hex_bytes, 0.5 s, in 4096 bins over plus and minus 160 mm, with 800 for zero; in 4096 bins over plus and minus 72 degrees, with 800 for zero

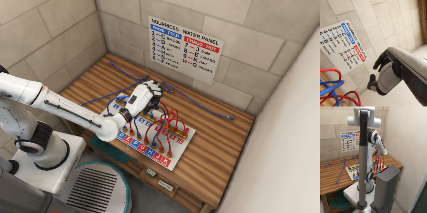R 2 754 614, 76 52 38, 18 -74 65, 9, tips 24 44 155, 25 89 156, 9 61 105, -14 58 94, -30 55 85. Base. Camera 1124, 0 80 59, 100 0 0

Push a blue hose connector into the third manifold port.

B6BAACA7286F885B2CEE9800800800800800800800800800800800800800800800800800800
